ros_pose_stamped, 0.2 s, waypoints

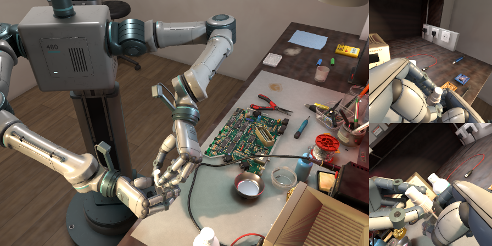R 602 317 103, -23 96 -14, 97 23 -2, 0, tips 14 36 120, 23 52 120, 5 49 122, -8 29 63, -17 31 56. L 600 289 153, 38 -60 -70, -88 -48 -7, 20, tips 15 -26 122, 24 -60 122, 6 -63 123, -9 -32 78, -18 -32 70. Camera 1054 306 694, -76 6 -65, 7 100 0
right_pose: {position: {x: 0.6020, y: 0.3174, z: 0.1029}, orientation: {x: -0.472, y: -0.590, z: -0.400, w: 0.518}}
right_gripper: {position: 0.0000}
right_thumb: {thumb_x: 0.0139, thumb_y: 0.0362, thumb_z: 0.1200}
right_index: {index_x: 0.0231, index_y: 0.0525, index_z: 0.1205}
right_middle: {middle_x: 0.0054, middle_y: 0.0489, middle_z: 0.1216}
right_ring: {ring_x: -0.0075, ring_y: 0.0288, ring_z: 0.0629}
right_little: {little_x: -0.0175, little_y: 0.0306, little_z: 0.0564}
left_pose: {position: {x: 0.6002, y: 0.2894, z: 0.1527}, orientation: {x: 0.786, y: -0.481, z: 0.348, w: 0.171}}
left_gripper: {position: 0.0203}
left_thumb: {thumb_x: 0.0148, thumb_y: -0.0264, thumb_z: 0.1221}
left_index: {index_x: 0.0235, index_y: -0.0600, index_z: 0.1223}
left_middle: {middle_x: 0.0059, middle_y: -0.0634, middle_z: 0.1231}
left_ring: {ring_x: -0.0087, ring_y: -0.0315, ring_z: 0.0780}
left_little: {little_x: -0.0183, little_y: -0.0324, little_z: 0.0703}

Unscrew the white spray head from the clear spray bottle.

right_pose: {position: {x: 0.6028, y: 0.3174, z: 0.1031}, orientation: {x: -0.476, y: -0.586, z: -0.404, w: 0.517}}
right_thumb: {thumb_x: 0.0184, thumb_y: 0.0583, thumb_z: 0.1110}
right_index: {index_x: 0.0203, index_y: 0.0417, index_z: 0.1160}
right_middle: {middle_x: 0.0052, middle_y: 0.0428, middle_z: 0.1183}
right_ring: {ring_x: -0.0080, ring_y: 0.0286, ring_z: 0.0629}
right_little: {little_x: -0.0167, little_y: 0.0309, little_z: 0.0574}
left_pose: {position: {x: 0.5999, y: 0.2897, z: 0.1528}, orientation: {x: 0.786, y: -0.481, z: 0.348, w: 0.173}}
left_gripper: {position: 0.0159}
left_thumb: {thumb_x: 0.0158, thumb_y: -0.0354, thumb_z: 0.1196}
left_index: {index_x: 0.0234, index_y: -0.0574, index_z: 0.1216}
left_middle: {middle_x: 0.0058, middle_y: -0.0593, middle_z: 0.1216}
left_ring: {ring_x: -0.0086, ring_y: -0.0315, ring_z: 0.0769}
left_little: {little_x: -0.0177, little_y: -0.0326, little_z: 0.0708}
